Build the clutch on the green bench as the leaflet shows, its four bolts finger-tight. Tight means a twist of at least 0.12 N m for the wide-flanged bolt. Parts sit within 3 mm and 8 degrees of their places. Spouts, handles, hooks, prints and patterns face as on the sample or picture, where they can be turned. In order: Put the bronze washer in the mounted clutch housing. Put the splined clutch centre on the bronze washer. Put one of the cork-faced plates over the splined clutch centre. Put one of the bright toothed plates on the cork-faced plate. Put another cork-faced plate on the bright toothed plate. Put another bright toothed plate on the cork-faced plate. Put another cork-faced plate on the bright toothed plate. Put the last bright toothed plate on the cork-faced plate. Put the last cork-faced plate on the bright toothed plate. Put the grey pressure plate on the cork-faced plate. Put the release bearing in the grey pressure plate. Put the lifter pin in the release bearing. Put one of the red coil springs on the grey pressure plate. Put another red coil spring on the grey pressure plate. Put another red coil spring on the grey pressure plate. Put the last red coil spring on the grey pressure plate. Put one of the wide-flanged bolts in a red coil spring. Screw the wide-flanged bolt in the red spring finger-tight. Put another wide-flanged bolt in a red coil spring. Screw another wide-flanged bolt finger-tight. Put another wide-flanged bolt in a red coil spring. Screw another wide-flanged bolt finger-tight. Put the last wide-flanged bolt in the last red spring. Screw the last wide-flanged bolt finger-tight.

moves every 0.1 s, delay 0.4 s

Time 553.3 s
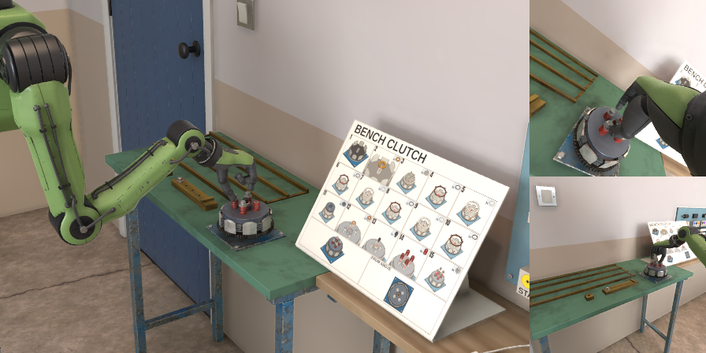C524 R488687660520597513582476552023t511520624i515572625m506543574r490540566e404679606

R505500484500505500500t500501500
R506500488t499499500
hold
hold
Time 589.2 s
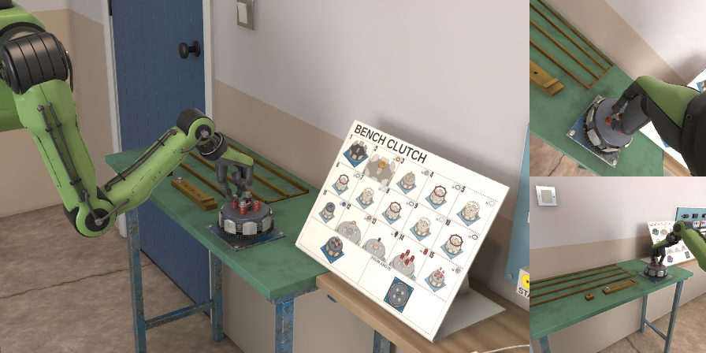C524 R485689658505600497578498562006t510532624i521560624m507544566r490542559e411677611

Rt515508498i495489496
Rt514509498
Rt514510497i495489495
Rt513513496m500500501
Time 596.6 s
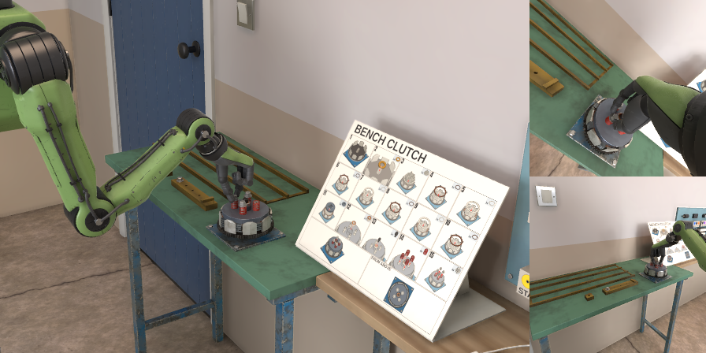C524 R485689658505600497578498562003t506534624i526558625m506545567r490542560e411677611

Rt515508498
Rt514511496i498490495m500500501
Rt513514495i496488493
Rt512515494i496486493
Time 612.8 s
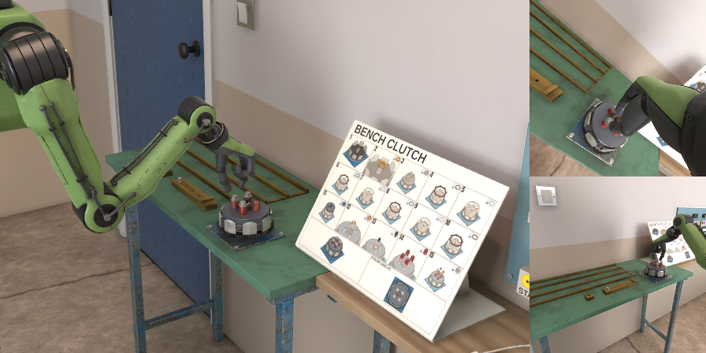C524 R485683659502600497579500561011t515528624i515565625m507543574r490540566e415676614

R500495503
R501495508501499501500
R502496512502499502500
R503498511
R502499508501500501500
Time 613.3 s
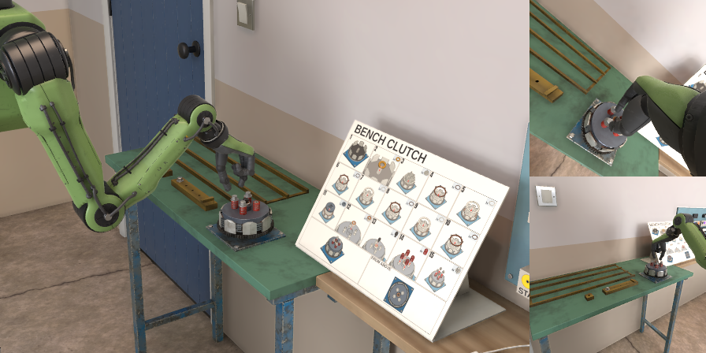C524 R485682659502600498579500561011t515528624i515565625m507543574r490540566e415676614

hold
hold
hold
B500500503
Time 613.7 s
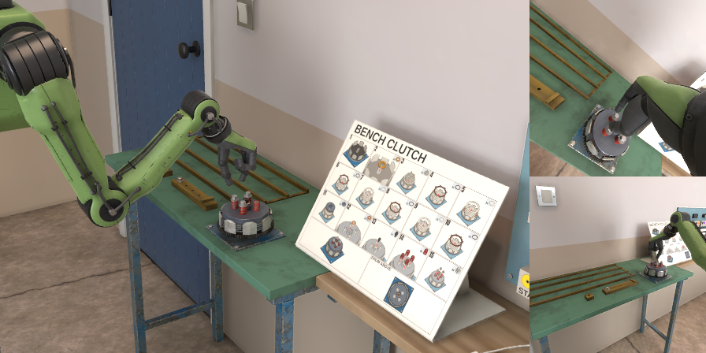C524 R486681663500600499579501562011t515528624i515565625m507543574r490540566e417675617

B500500513
B500500528
R500500501 B500500543
R500500502500500500500 B500500555
B500500564
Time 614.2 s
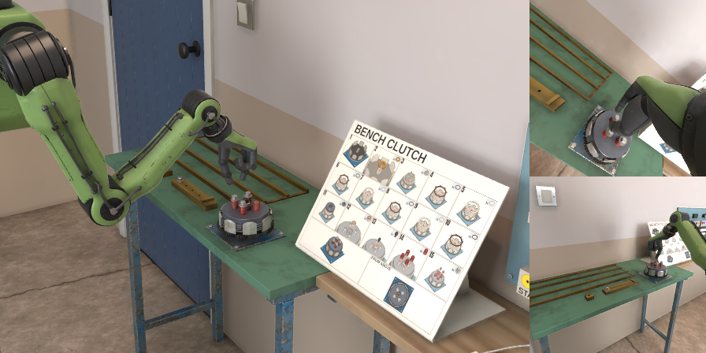C524 R486681664500600500579500562011t515528624i515565625m507543574r490540566e417674618

B500500571
R499500500 B500500576
B500500576
B500500573
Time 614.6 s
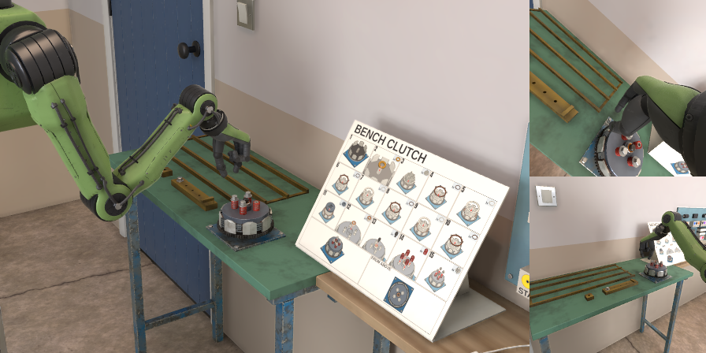C524 R480681678500600500571500570011t515528624i515565625m507543574r490540566e417674625

B500500567
R500500500 B500500559
B500500548
B500500536
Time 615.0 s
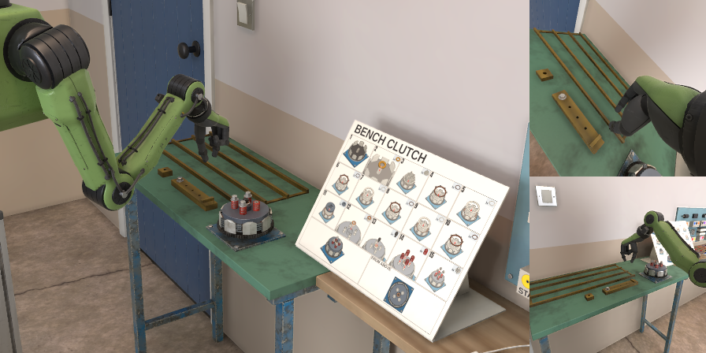C524 R466681703500600500554500584011t515528624i515565625m507543574r490540566e416674638

B500500521
R500500499
R501500499
hold
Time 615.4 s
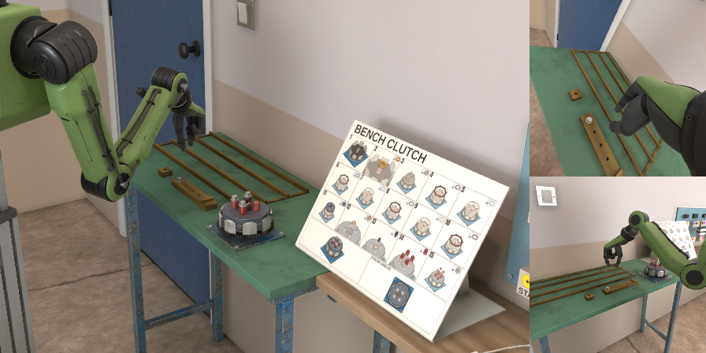C524 R450681721500600500539500592011t515528624i515565625m507543574r490540566e412674647

hold
hold
R498503502500499500500
R497509503
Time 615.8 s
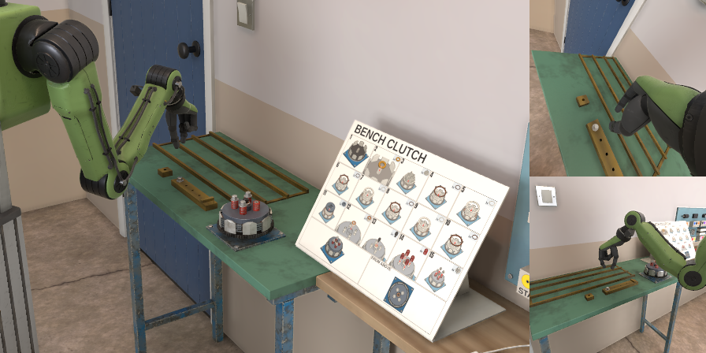C524 R446681724500600500535500594011t515528624i515565625m507543574r490540566e411674649

R497519502500499500500
R497528501
R498533501
R499532501
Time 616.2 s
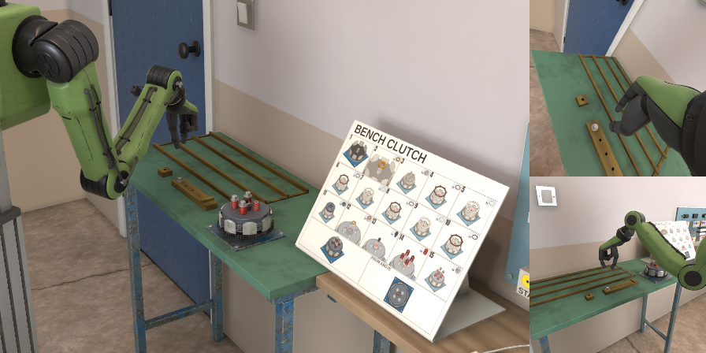C524 R446681724500600500535500594011t515528624i515565625m507543574r490540566e411674649

R500524500
R500515499
R500507500
hold
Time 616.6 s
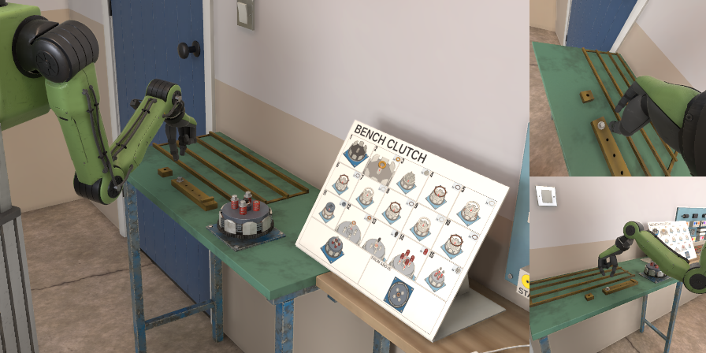C524 R445692725500600500534500594011t515528624i515565625m507543574r490540566e408676645

hold
hold
hold
R500504500500501500500
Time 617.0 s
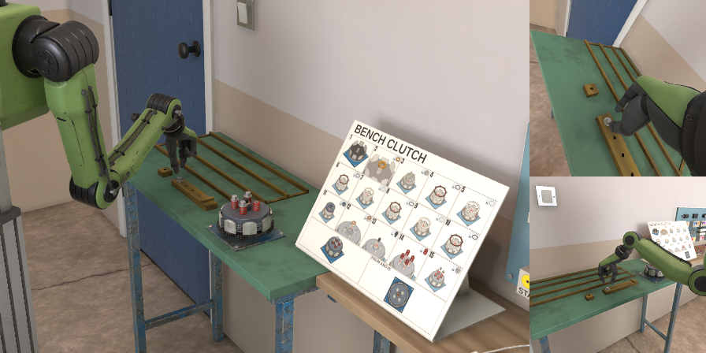C524 R445699725500600500534500594011t515528624i515565625m507543574r490540566e407677642

R501508500
R501513499500501500500
R500514499
R500513500
R500509500
R500505500
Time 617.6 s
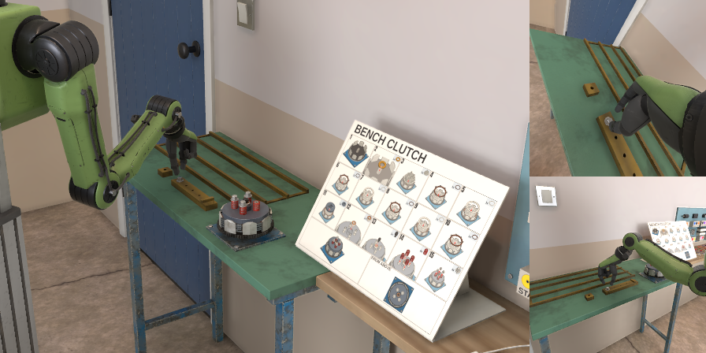C524 R446701725500600500535500594011t515528624i515565625m507543574r490540566e407677642

hold
hold
Rt500504500i500497500
Ri500496500
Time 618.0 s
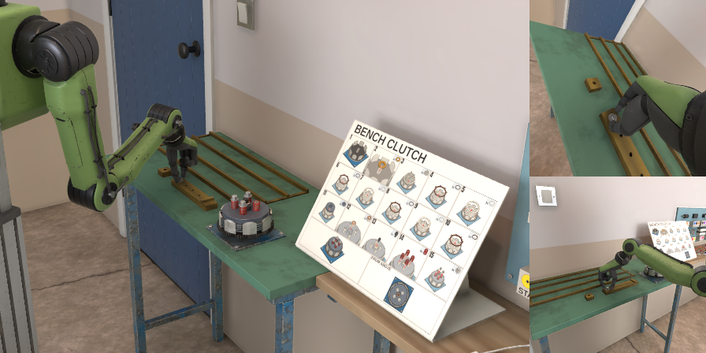C524 R446706725500600500536500593011t515528624i515565625m507543574r490540566e406678640

Rt500504500i500495500
Rt500504500i500495500
Rt500504500i500495500
Rt500504500
Rt500501500
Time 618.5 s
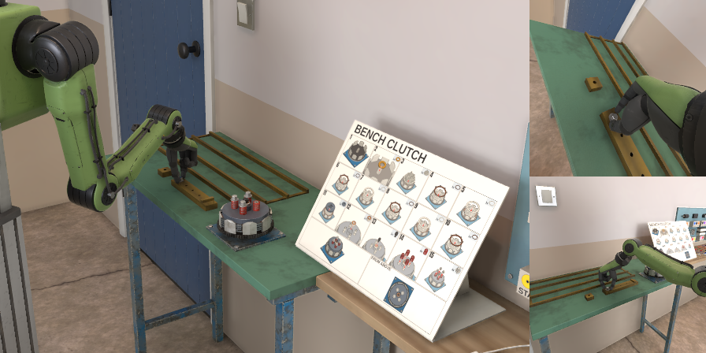C524 R446706725500600500536500593007t515531624i515563625m507543574r490540566e406678640

Rt501505498i501493497m500500499r500500499
Rt501509497i502489496m500500497r500500497
Rt501511496i502489496
Rm500500497r500500497
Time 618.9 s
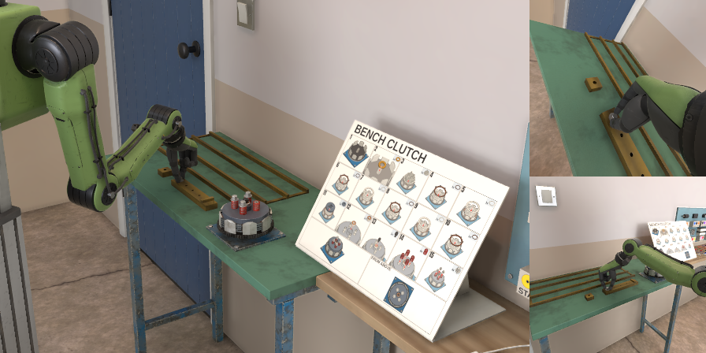C524 R446706725500600500536500593002t515534624i515560626m507543574r490540566e406678640

Rm500500497r500500497
Rm500500497r500500497
Rm500500497r500500497
hold
